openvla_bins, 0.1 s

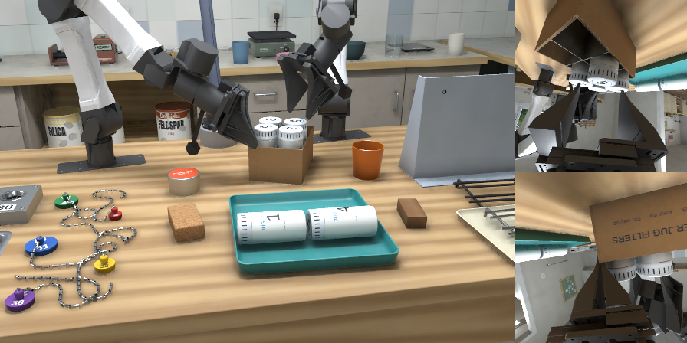R -12 -58 1052, 87 48 -4, 24 -36 90, 2. L 94 -133 1098, -60 80 -9, 52 31 -80, 66. Camera 426, -1 -93 -38

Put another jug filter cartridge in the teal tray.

128 128 128 128 128 128 0 128 130 128 128 127 128 226
